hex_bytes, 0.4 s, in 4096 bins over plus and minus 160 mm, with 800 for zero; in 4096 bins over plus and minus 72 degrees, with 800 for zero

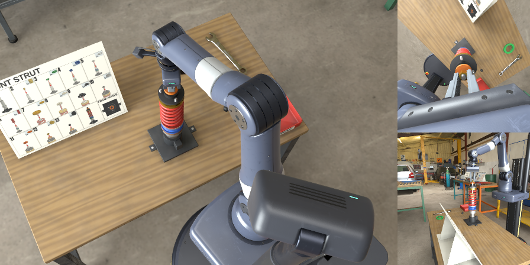R -35 1174 652, 0 100 1, -9 -1 100, 18. Base. Camera 1584, 3 92 39, 100 -4 0

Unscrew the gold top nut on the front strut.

8047FF80380980227CFFF800800800
